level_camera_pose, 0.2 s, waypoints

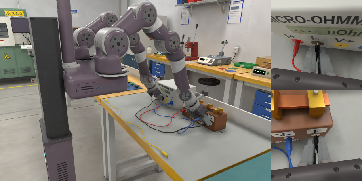R 373 473 971, 63 77 15, 45 -20 -87, 12. L 169 475 1364, 46 74 49, 44 29 -85, 12. Base. Camera 526, 0 30 96, 100 0 0
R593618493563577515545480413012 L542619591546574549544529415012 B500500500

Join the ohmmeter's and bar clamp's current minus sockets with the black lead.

R597617495565574515544479413000 L546618593548572551545530416000
